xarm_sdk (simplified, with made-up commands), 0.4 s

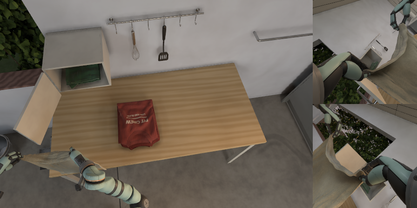R 470 -126 1337, 52 33 -79, 66 42 62, 0, tips 13 35 103, 19 46 105, 7 45 105. L 485 121 1337, 47 -34 -82, -67 47 -58, 0, tips 13 -37 103, 17 -45 106, 3 -44 105. Base. Camera 151 -459 2335, 46 -7 -89, -15 -99 0
right.set_servo_cartesian([469.9, -126.0, 1337.2, 141.8, 0.0, 122.4])
right.set_gripper_position(0)
right.move_thumb(12.9, 34.8, 103.3)
right.move_index(18.9, 45.9, 105.3)
right.move_middle(7.1, 44.8, 104.6)
left.set_servo_cartesian([485.0, 120.9, 1337.2, -144.7, -0.3, -125.4])
left.set_gripper_position(0)
left.move_thumb(12.8, -36.9, 103.2)
left.move_index(17.2, -44.5, 105.6)
left.move_middle(3.3, -44.0, 104.7)
base.move(0.0, 0.0, 0.0)

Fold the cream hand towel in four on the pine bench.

right.set_servo_cartesian([469.3, -126.4, 1337.5, 141.8, 0.0, 122.5])
right.move_thumb(17.8, 66.2, 84.3)
right.move_index(15.4, 22.3, 92.1)
right.move_middle(4.4, 33.9, 98.4)
left.set_servo_cartesian([483.4, 120.3, 1337.7, -147.1, -0.5, -132.9])
left.move_thumb(14.9, -50.4, 97.1)
left.move_index(16.4, -32.1, 100.3)
left.move_middle(4.1, -39.6, 102.7)
base.move(-0.1, 0.0, 0.0)
